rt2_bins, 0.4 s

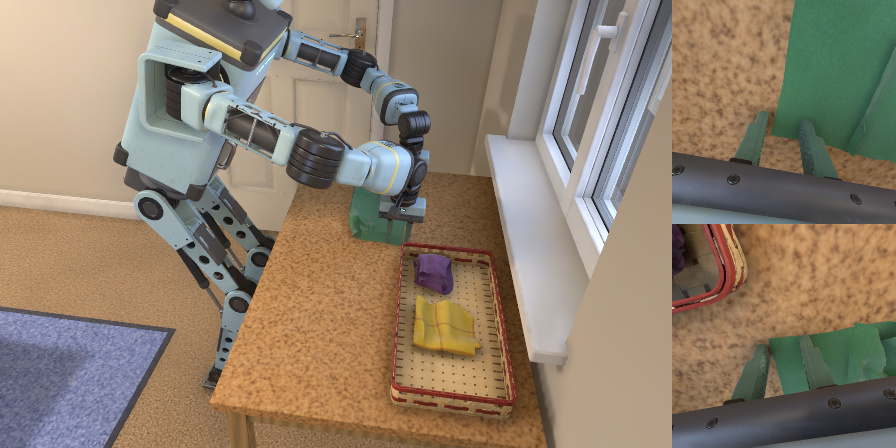R 540 -166 763, -3 0 -100, -100 1 3, 34. L 548 101 763, -3 0 -100, -100 0 3, 34. Base. Camera 527 -1273 1561, -11 82 -57, 99 15 2

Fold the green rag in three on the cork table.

0 128 128 126 128 128 128 198 128 128 124 128 128 128 197 128 128 128
